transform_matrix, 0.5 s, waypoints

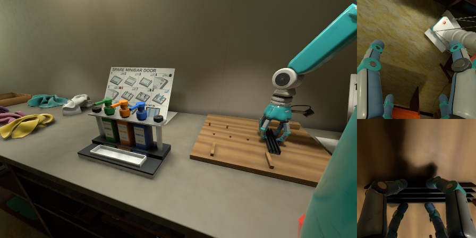R 218 -656 838, 0 0 -100, 40 92 0, 46, tips 0 -29 123, 30 0 123, 0 30 123, -30 0 123. L 347 300 1217, 0 0 -100, 0 -100 0, 126, tips 0 73 123, 73 0 123, 0 -73 123, -73 0 123. Base. Head -46 23. Camera 141 -66 1111, 64 -66 -39, -72 -70 0
right matrix: -0.917 0.399 0.003 0.218 0.399 0.917 -0.001 -0.656 -0.003 0.000 -1.000 0.838; gripper: 0.046; thumb: 0.000 -0.029 0.123; index: 0.030 0.000 0.123; middle: 0.000 0.030 0.123; ring: -0.030 0.000 0.123
left matrix: 1.000 -0.001 -0.003 0.347 -0.001 -1.000 -0.001 0.300 -0.003 0.001 -1.000 1.217; gripper: 0.126; thumb: 0.000 0.073 0.123; index: 0.073 0.000 0.123; middle: 0.000 -0.073 0.123; ring: -0.073 0.000 0.123
base: 0.000 0.000 0.000
head: -0.797 0.404

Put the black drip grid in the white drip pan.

right matrix: -0.883 0.470 0.007 0.222 0.470 0.883 -0.008 -0.637 -0.010 -0.003 -1.000 0.869; gripper: 0.030; thumb: 0.000 -0.018 0.119; index: 0.013 0.000 0.117; middle: 0.000 0.013 0.117; ring: -0.014 0.000 0.117
left matrix: 1.000 -0.001 -0.003 0.347 -0.001 -1.000 -0.001 0.301 -0.003 0.001 -1.000 1.217
head: -0.794 0.403
